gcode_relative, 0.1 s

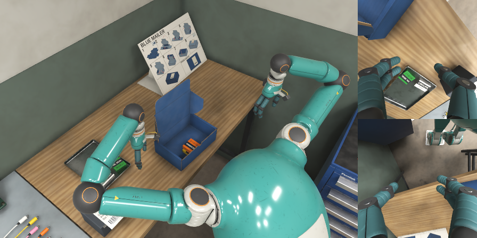R 276 -288 178, 1 0 -100, -2 100 0, 81, tips 0 -50 146, 12 48 147, -12 48 147. L 411 255 117, -1 0 -100, -82 58 1, 70, tips 0 44 145, 12 -43 146, -12 -43 147. Base. Camera -254 541 1053, 57 -40 -72, -58 -81 0

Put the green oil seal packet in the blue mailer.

T1 G91 G1 X0.0 Y0.0 Z0.0 A0.0 B0.0 C0.0 S80.9
T2 G91 G1 X14.6 Y12.3 Z-4.7 A-0.4 B0.1 C6.3 S70.0
